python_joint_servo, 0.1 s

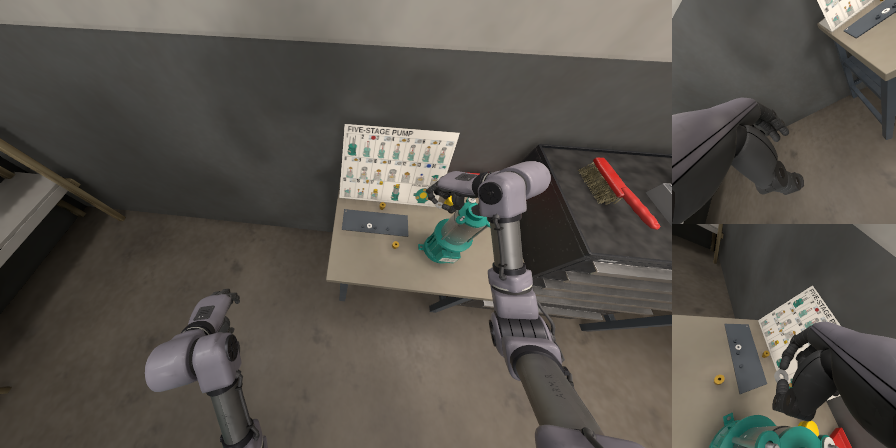R joints 26 30 106 46 -94 -14, 554 -364 1021, 0 0 -100, 88 47 0, 6, tips 15 30 109, 22 58 110, 5 45 65, -12 42 58, -28 40 52. L joints -15 -8 140 -7 -88 -9, 346 262 915, -1 5 -100, -100 2 1, 59, tips 15 -10 125, 24 -84 126, 5 -84 125, -14 -85 122, -36 -84 109. Torso joints 478. Base. Camera 225 -9 1574, 48 -7 -87, -14 -99 0
right.servo_j([0.454, 0.526, 1.854, 0.809, -1.637, -0.242])
right.gripper.move(0.006)
right.move_thumb(0.015, 0.030, 0.109)
right.move_index(0.022, 0.058, 0.110)
right.move_middle(0.005, 0.045, 0.065)
right.move_ring(-0.012, 0.042, 0.058)
right.move_little(-0.028, 0.040, 0.052)
left.servo_j([-0.261, -0.133, 2.444, -0.114, -1.542, -0.150])
left.gripper.move(0.059)
left.move_thumb(0.015, -0.010, 0.125)
left.move_index(0.024, -0.084, 0.126)
left.move_middle(0.005, -0.084, 0.125)
left.move_ring(-0.014, -0.085, 0.122)
left.move_little(-0.036, -0.084, 0.109)
torso.move(0.478)
base.move(0.000, 0.000, 0.000)

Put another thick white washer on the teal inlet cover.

right.servo_j([0.419, 0.639, 1.922, 0.906, -1.620, -0.162])
right.gripper.move(0.000)
right.move_thumb(0.016, 0.035, 0.107)
right.move_index(0.022, 0.054, 0.108)
right.move_middle(0.005, 0.044, 0.065)
right.move_little(-0.027, 0.040, 0.052)
left.servo_j([-0.262, -0.137, 2.444, -0.118, -1.541, -0.154])
left.gripper.move(0.060)
left.move_thumb(0.015, -0.009, 0.125)
